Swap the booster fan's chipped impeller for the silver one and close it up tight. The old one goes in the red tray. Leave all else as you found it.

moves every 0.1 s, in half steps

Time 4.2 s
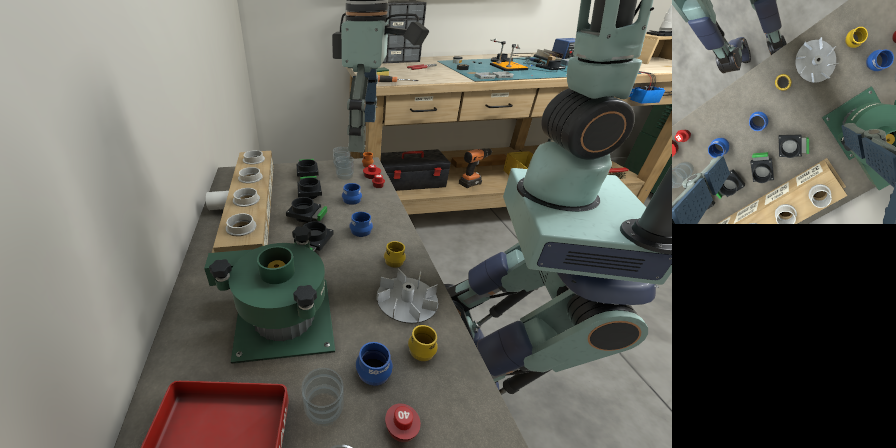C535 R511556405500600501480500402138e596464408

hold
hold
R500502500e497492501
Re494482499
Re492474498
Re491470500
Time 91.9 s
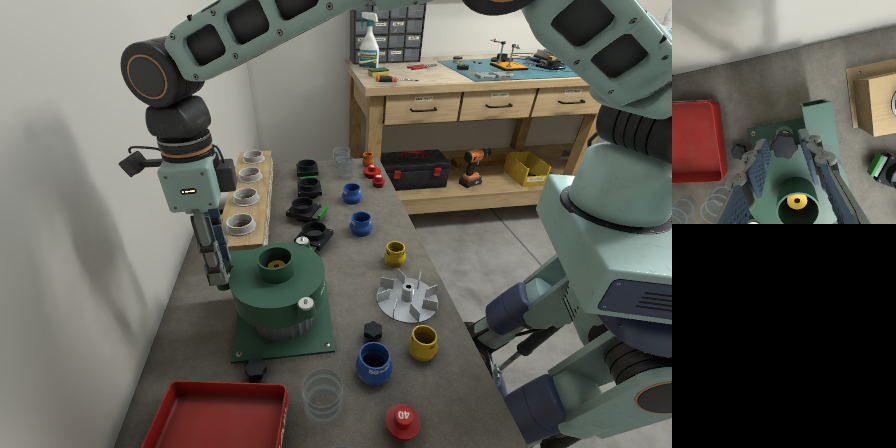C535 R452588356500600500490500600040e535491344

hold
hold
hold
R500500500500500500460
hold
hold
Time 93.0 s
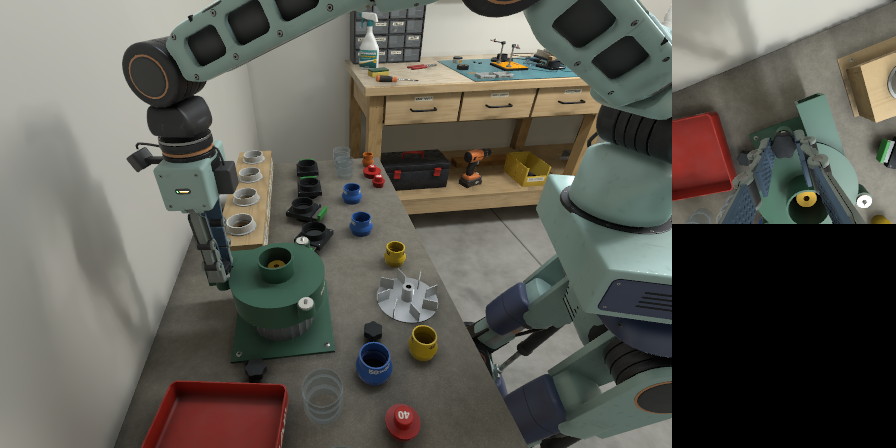C535 R452588356500600500493500600028e535491344

R500500500500402500500
R498500499499394502500
R498500499499394502500
R499500497499392502500
R499500497499394502500
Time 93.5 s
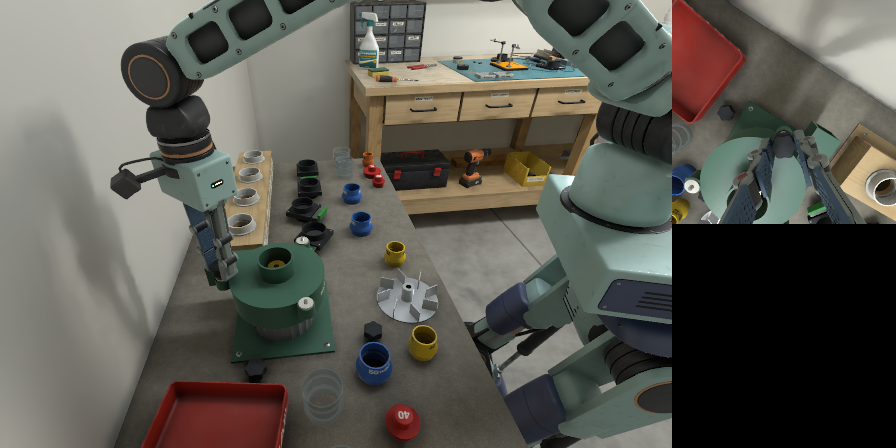C535 R452588356500600500419500559028e535489350

R501500498499392502500
R501500498497392501500
R501500498497392501500
R501500498497392501500
R501500498497394501500
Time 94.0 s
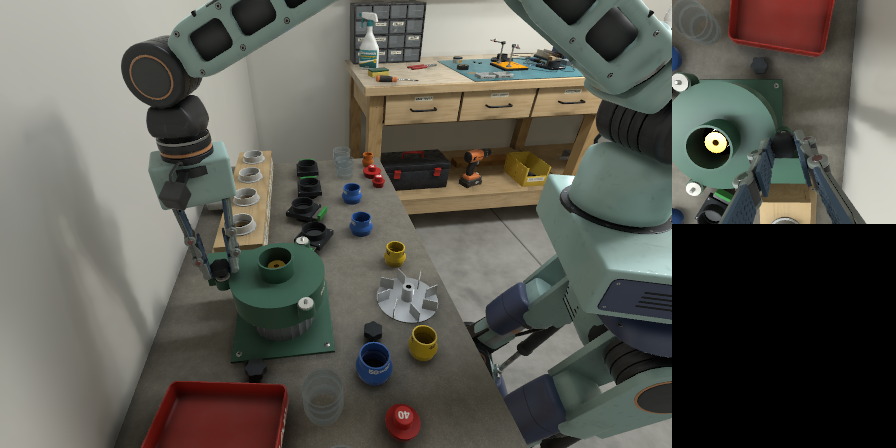C535 R452588356500600501412501453028e534487357

R501500498497394501500
R501500498497392501500
R501500498497394501500
R501500498497394501500
R503500499497392501500
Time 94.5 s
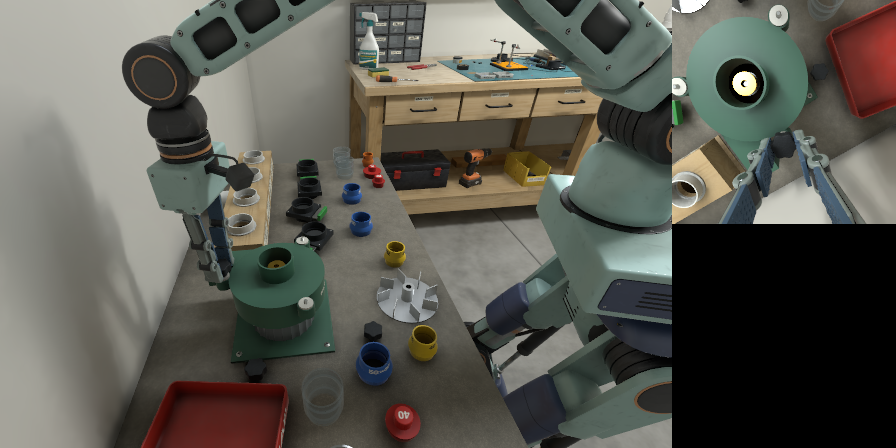C535 R452588356500600501493501400028e534487363

R503500499496392500500
R503500499496394498500
R503500499498394499500
R502500501498392499500
R502500501498394499500
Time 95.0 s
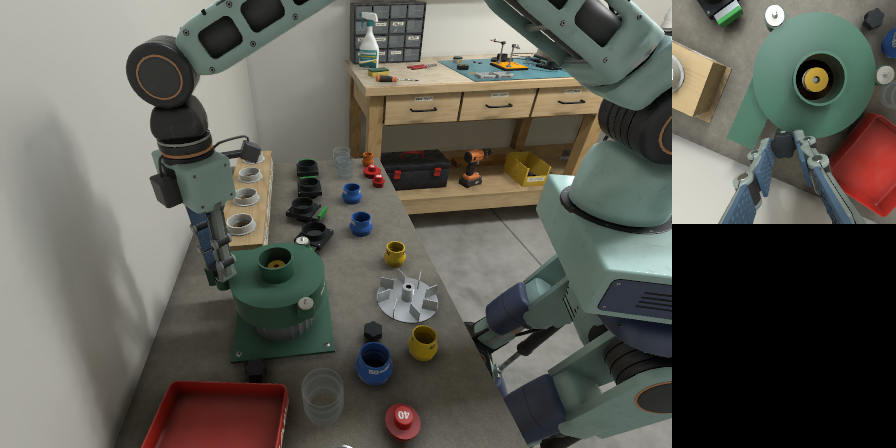C535 R452588356499600501581501442028e533487370

R502500501498394499500
R500500500498394499500
R500500500498394499500
R500500500498392499500
R500500500498392499500
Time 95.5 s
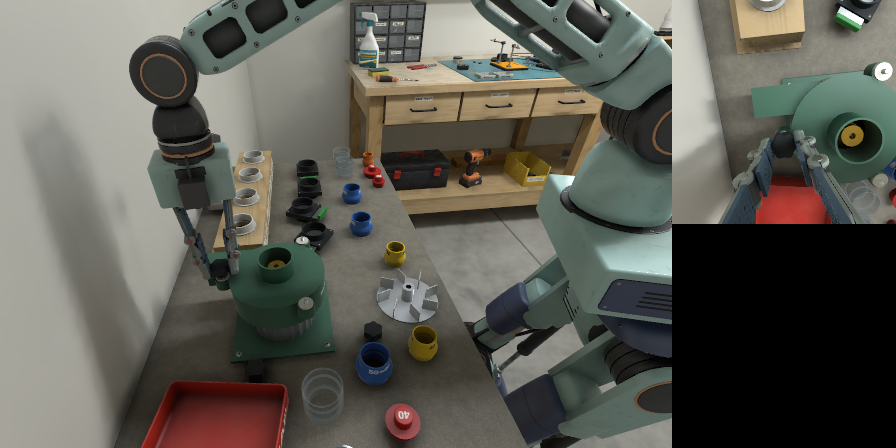C535 R452588356500600500592500538028e533489377

R499500502498394499500
R499500502500394500500
R500500500499394502500
R498500499499394502500
R498500499499392502500
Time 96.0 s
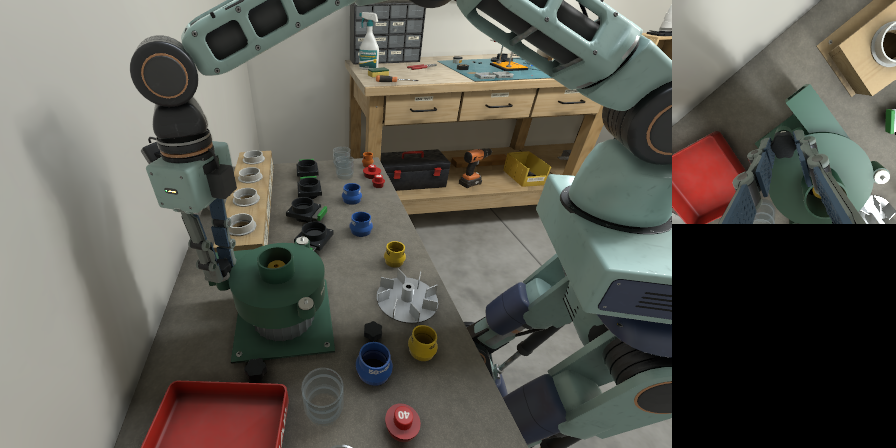C535 R452588356500600501517499599028e531492383

R498500499499416502500
R498500499497460501500
hold
hold
R498500499499500502512
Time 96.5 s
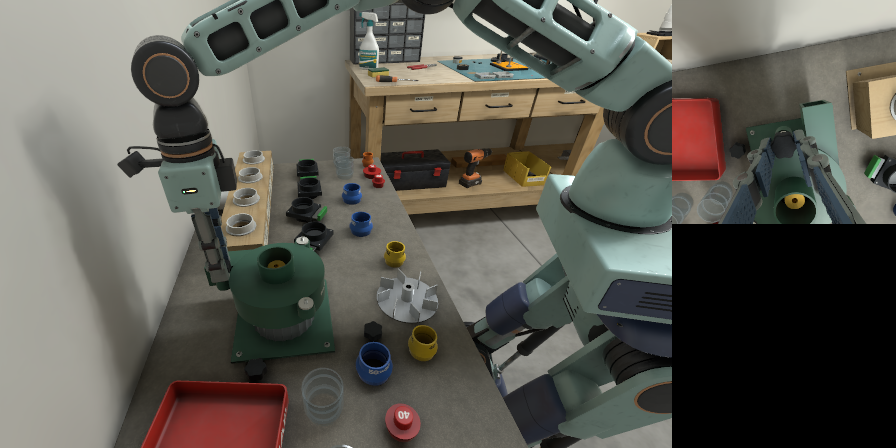C535 R452588356500600501479499598028e531493385

hold
hold
R500500500498502499500
R500500500498508499500
R500500500500546500500
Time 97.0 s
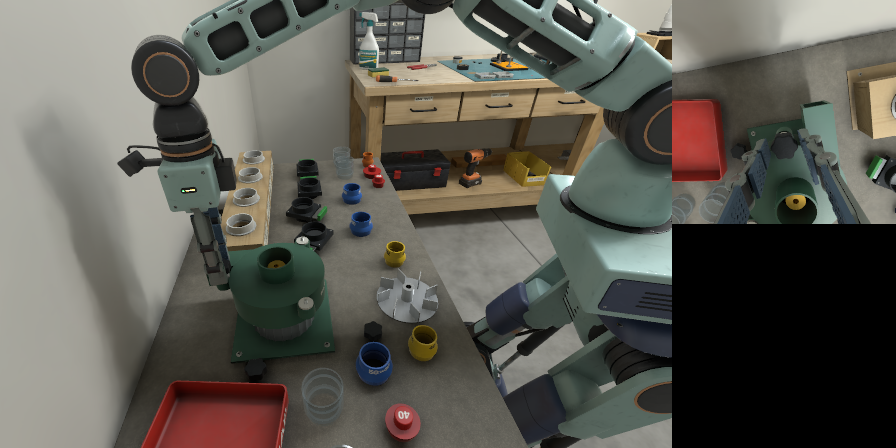C535 R452588356500600500481500598040e531493386

R500500500501586498500
R501500498501602498500
R500500500501606498500
R503500499500606500500
R500500500500606500500
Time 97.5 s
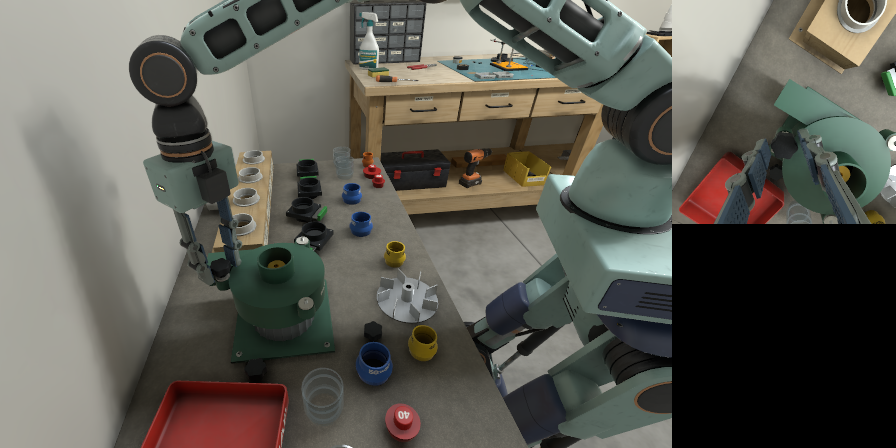C535 R452588356500600500566500575040e532490380

R500500500501608498500
R500500500501606498500
R500500500501606498500
R500500500501606498500
R500500500501608498500
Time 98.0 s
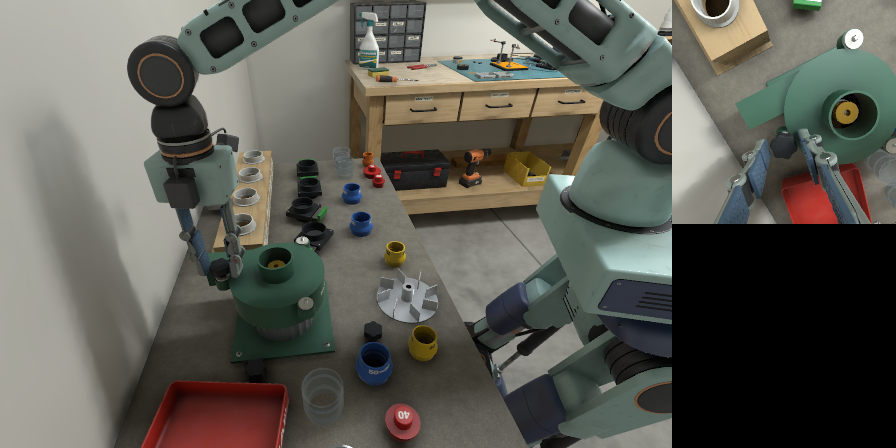C535 R452588356500600500598500483040e533488373

R500500500500606500500
R500498500500606500500
R500500500501606498500
R500500500501606498500
R500500500501606498500
